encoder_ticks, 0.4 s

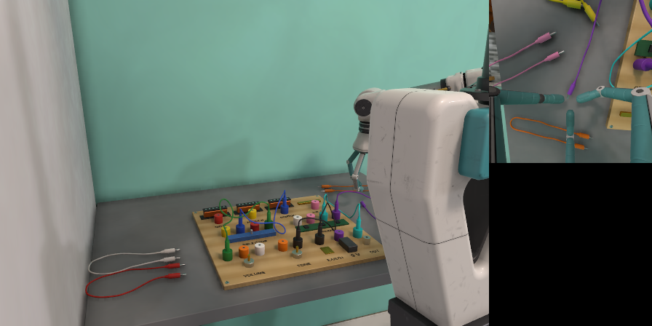R joints 101 58 -113 94 93 -74 -22, 605 -400 35, 0 0 -100, 54 84 0, 25, tips 0 -19 167, 16 9 168, -16 9 168. Torso joints 334. Base. Camera -262 416 516, 86 -40 -31, -43 -90 -1
3201,2705,765,3122,3105,1204,1800,25,0,-19,167,16,9,168,-16,9,168,334,0,0,2048

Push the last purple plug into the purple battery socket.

3152,2699,760,3123,3077,1249,1738,25,0,-19,167,17,9,167,-17,10,167,334,0,0,2048
